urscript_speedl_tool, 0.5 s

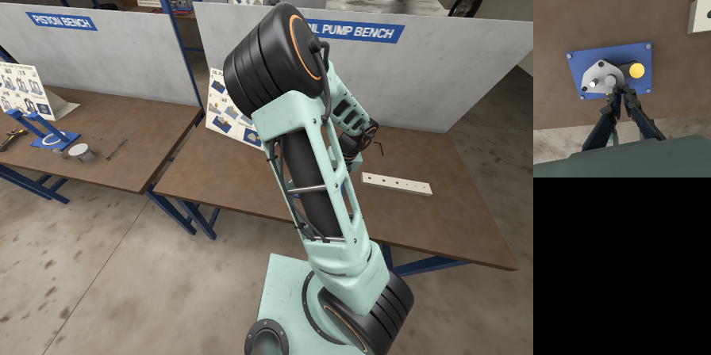R 246 586 379, 1 100 0, 100 -1 -7, 8. Base. Camera 671, 0 82 58, 100 0 0

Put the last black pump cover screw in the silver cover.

speedl(in_tool([0.000, 0.000, 0.000, 0.00, 0.00, 0.05]), a=5)
rq_move(213)
set_base([0.000, 0.000, 0.000])
